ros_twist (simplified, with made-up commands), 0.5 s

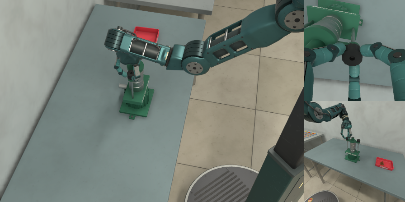R 477 273 252, 0 0 -100, -38 93 0, 28, tips 0 -24 152, 16 9 151, -20 12 152. Base. Camera -369 773 1363, 50 -35 -79, -57 -82 0

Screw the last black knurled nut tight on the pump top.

twist: {linear: {x: 0.000, y: 0.000, z: 0.000}, angular: {x: 0.00, y: 0.00, z: 0.01}}
gripper: {position: 0.048}
thumb: {thumb_x: 0.000, thumb_y: -0.017, thumb_z: 0.001}
index: {index_x: 0.027, index_y: 0.017, index_z: 0.003}
middle: {middle_x: -0.019, middle_y: 0.010, middle_z: 0.001}
cmd_vel: {linear: {x: 0.000, y: 0.000}, angular: {z: -0.002}}
